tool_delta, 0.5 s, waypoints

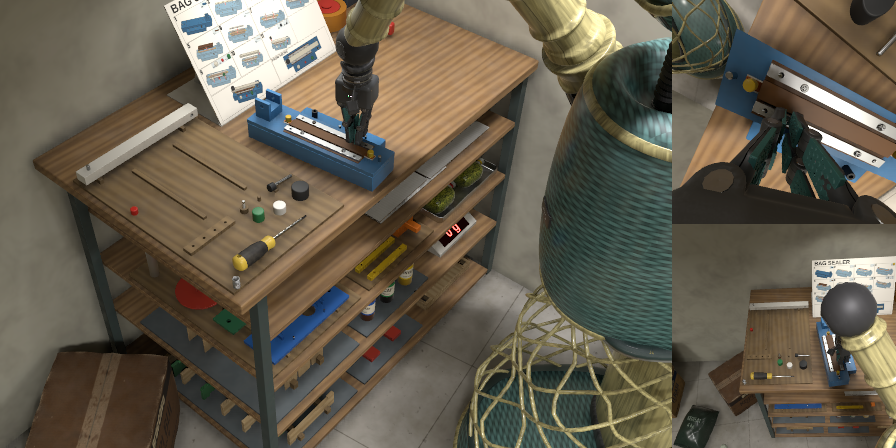R 51 1196 1507, 2 100 4, -91 0 42, 7. Base. Camera 1276, 0 70 71, 100 0 0

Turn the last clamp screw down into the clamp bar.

R501499498500500500511 B500500500
